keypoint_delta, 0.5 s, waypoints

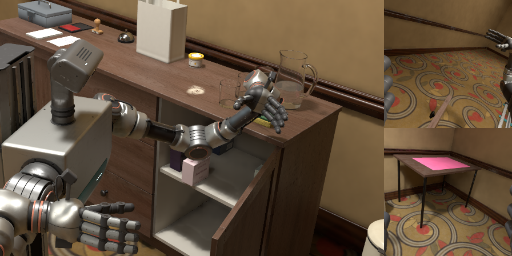R -76 631 853, 99 9 13, 14 -25 -96, 126, tips 0 -75 145, 23 74 147, 0 74 147, -23 74 147. L 245 661 1440, -7 2 -100, -95 -30 7, 123, tips 0 71 145, 23 -69 147, 0 -69 147, -23 -69 147. Base. Camera 1240, 3 45 89, 100 -7 0

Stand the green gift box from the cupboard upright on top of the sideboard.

R500500500 L396588541533505485523448514t500491502i500506501m500506501r500506501 B500500500
